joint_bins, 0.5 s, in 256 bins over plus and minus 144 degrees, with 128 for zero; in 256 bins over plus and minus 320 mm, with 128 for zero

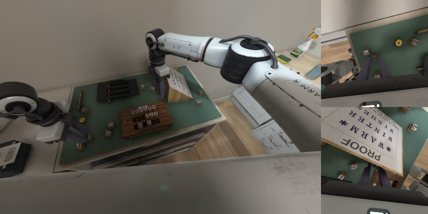R joints 86 1 -96 48 -85 91 -67, 537 -39 62, -15 -7 -99, -90 -40 17, 26. L joints 99 77 -114 132 -99 77 153, 322 311 57, 0 0 -100, 99 14 0, 29. Torso joints 354. Base. Head -5 56. Camera 141 -6 511, 56 -4 -83, -8 -100 0

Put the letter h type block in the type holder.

128 128 128 128 128 128 128 52 126 127 127 127 126 126 128 27 128 128 128 128 128 128
